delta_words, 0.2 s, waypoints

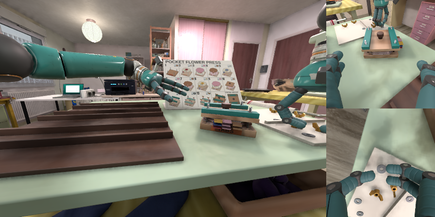R 334 103 228, -1 100 -1, -56 0 83, 18, tips 0 -18 130, 12 17 130, -12 17 130. L 53 37 374, 82 43 -39, -46 7 -89, 126, tips 0 79 143, 12 -77 144, -12 -77 144. Base. Camera 925, 0 23 97, 100 0 0

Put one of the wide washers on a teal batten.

R left 1 down 11 tipaway 0 open 1t500501500i500500500m500500500 L right 0 close 1t500500500i500500500m500500500 B500500500
